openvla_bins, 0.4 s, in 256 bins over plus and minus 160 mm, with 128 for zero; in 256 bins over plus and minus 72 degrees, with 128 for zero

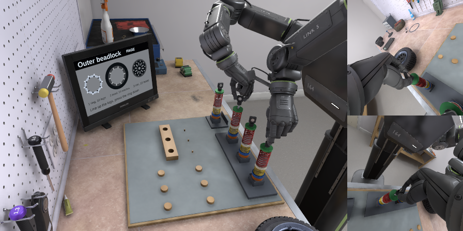R 211 -58 797, 0 83 56, 91 23 -34, 7, tips 13 26 104, 13 54 105, 6 38 52, -9 35 47, -18 35 43. L 248 58 650, -3 83 55, 16 -54 83, 7, tips 13 -26 104, 13 -53 105, 6 -37 53, -9 -36 47, -18 -35 43. Base. Camera 601, 3 -82 -57

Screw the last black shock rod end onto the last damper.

127 134 132 128 128 128 0 127 129 128 128 128 128 128 128 128 128 129 128 128 128 128 128 128 128 128 128 128 0 128 128 128 128 128 128 128 128 128 128 128 128 128 128 128 128 128 128
